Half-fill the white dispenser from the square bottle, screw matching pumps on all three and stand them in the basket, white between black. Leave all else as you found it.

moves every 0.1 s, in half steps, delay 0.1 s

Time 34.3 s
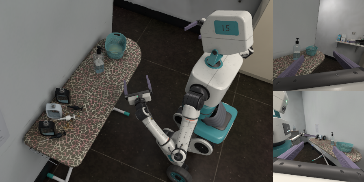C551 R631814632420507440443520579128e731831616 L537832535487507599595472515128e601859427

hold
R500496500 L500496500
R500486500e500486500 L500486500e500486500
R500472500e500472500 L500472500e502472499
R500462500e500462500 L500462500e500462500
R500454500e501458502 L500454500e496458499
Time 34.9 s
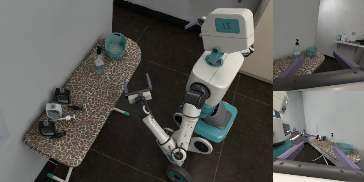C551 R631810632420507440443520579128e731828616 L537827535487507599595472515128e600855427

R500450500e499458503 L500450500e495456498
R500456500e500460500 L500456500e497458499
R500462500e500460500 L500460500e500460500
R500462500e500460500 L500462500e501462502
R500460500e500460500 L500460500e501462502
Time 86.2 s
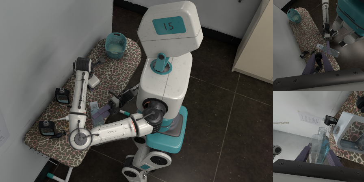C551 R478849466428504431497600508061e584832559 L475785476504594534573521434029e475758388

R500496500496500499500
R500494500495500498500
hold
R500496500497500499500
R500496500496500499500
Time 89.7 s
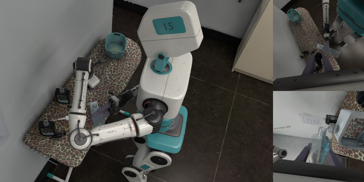C551 R478846466428499431500600498061e585832558 L475785476504594534573521434029e475758388

hold
hold
R500498500
R500498500497500499500
hold
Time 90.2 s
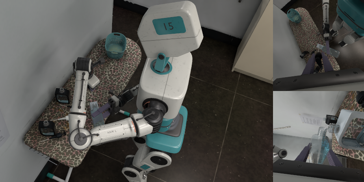C551 R478846466428499431500600498061e585832558 L475785476504594534573521434029e475758388

hold
R500498500
hold
hold
hold
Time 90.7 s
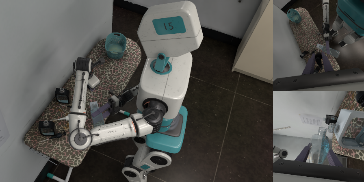C551 R478846466428498431501600497061e585832558 L475785476504594534573521434029e475758388

hold
R500498500498500501500
hold
hold
hold
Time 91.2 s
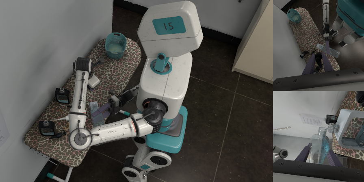C551 R478846466428498431500600497061e585832558 L475785476504594534573521434029e475758388

hold
R502498499
hold
R500498500
R500498500497500499500
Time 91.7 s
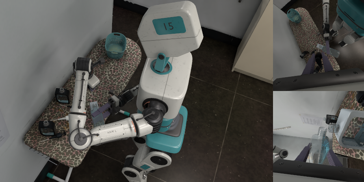C551 R478846466428498431500600497061e585832558 L475785476504594534573521434029e475758388

hold
hold
hold
R500498500
hold
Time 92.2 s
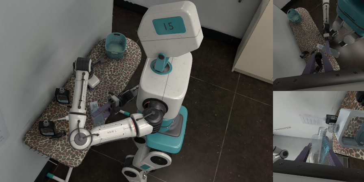C551 R478845466428498431501600496061e585832558 L475785476504594534573521434029e475758388

hold
hold
hold
hold
R500498500498500501500
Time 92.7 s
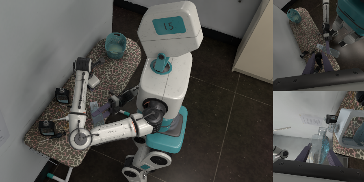C551 R478845466428498431501600496061e585832558 L475785476504594534573521434029e475758388

hold
hold
R500498500499500498500
hold
hold
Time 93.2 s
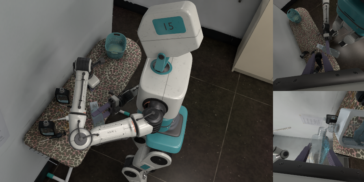C551 R478845466428497431501600495061e585832558 L475785476504594534573521434029e475758388

hold
R500498500498500501500
hold
hold
hold
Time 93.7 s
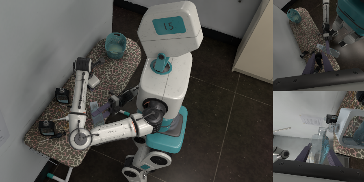C551 R478845466428497431501600494061e585832558 L475785476504594534573521434029e475758388

hold
hold
R500498500
R500498500497500499500
hold
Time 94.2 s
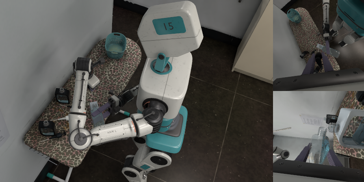C551 R478845466428497431501600494061e585832558 L475785476504594534573521434029e475758388

hold
hold
R500498500
hold
hold
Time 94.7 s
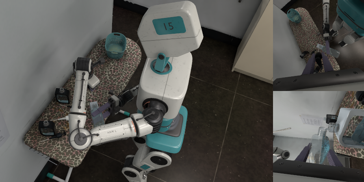C551 R478845466428496431502600493061e585832558 L475785476504594534573521434029e475758388

hold
hold
R500498500498500501500
hold
hold
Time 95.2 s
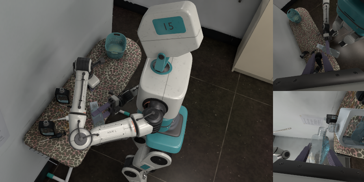C551 R478845466428496431501600492061e585832557 L475785476504594534573521434029e475758388

hold
hold
R500498500
R500498500497500499500
hold
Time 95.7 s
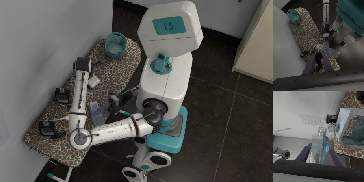C551 R478844466428495431502600491061e585832557 L475785476504594534573521434029e475758388

hold
hold
R500498500
hold
hold
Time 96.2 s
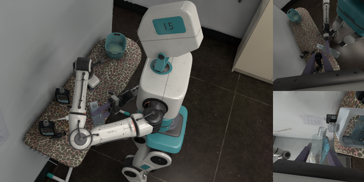C551 R478844466428495431502600491061e585832557 L475785476504594534573521434029e475758388

hold
hold
R500498500
R500498500497500499500
hold
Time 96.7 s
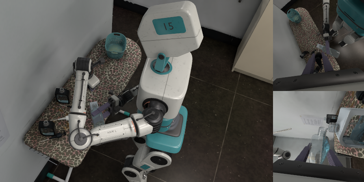C551 R478844466428495431502600491061e585832557 L475785476504594534573521434029e475758388

hold
hold
hold
hold
R502502499504500501500
